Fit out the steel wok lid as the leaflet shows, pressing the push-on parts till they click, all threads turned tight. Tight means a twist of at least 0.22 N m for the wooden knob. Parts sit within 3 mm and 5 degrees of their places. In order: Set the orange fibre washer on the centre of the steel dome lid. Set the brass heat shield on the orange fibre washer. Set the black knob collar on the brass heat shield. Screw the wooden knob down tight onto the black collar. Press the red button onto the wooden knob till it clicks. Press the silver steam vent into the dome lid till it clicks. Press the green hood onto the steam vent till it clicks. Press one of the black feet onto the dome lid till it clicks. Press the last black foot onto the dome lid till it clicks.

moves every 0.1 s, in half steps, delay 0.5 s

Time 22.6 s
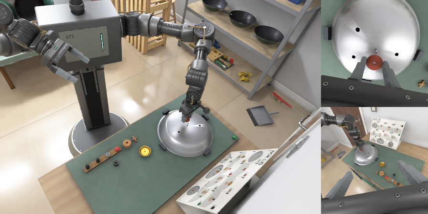C551 R442650408582556485485496401110e337620382 L560739424500600500424500435039e568647480

L507506491
L504510495
L501512498
L500516503
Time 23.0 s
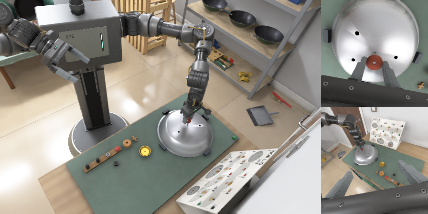C551 R442650408582556485485496401110e337620382 L562739422500600500424500435038e568647478

L499518502
L500518500
L500518500
L500518500
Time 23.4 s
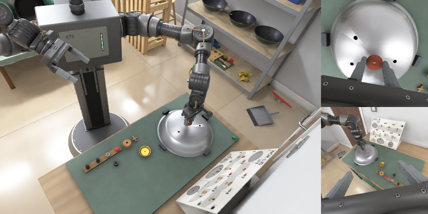C551 R442650408582556485485496401110e337620382 L563741420500600500424500435038e567648476

L500520500
L500516500
L500514500
L500508500
